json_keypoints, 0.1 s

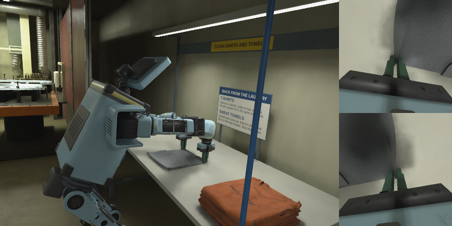R 632 -117 815, 1 0 -100, 100 -1 1, 9. L 630 134 815, 1 0 -100, -100 1 -1, 10. Base. Camera -308 -1213 1404, 50 84 -20, 86 -50 6
{"right": {"points": [630.9, -117.8, 935.2, 617.0, -117.1, 815.1, 646.4, -117.4, 815.3]}, "left": {"points": [628.4, 134.1, 935.5, 615.2, 134.4, 815.3, 644.8, 134.3, 815.7]}, "base": [0.0, 0.0, 0.000]}

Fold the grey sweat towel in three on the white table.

{"right": {"points": [627.9, -118.8, 930.2, 615.5, -118.1, 810.1, 641.9, -118.4, 810.3]}, "left": {"points": [625.4, 134.1, 931.5, 613.7, 134.4, 811.3, 640.3, 134.3, 811.7]}}
